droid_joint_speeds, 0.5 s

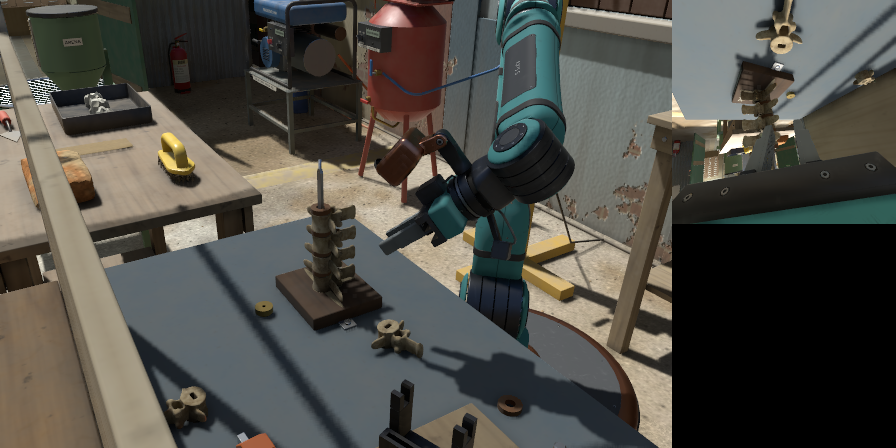R joints -52 -20 126 -50 85 106, 417 176 167, 55 -53 -64, 70 71 1, 27. Camera 794 828 579, -36 -81 -46, -91 40 0

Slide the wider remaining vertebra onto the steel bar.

[-0.08, 0.34, -0.06, 0.25, 0.20, 0.61, 0.75]
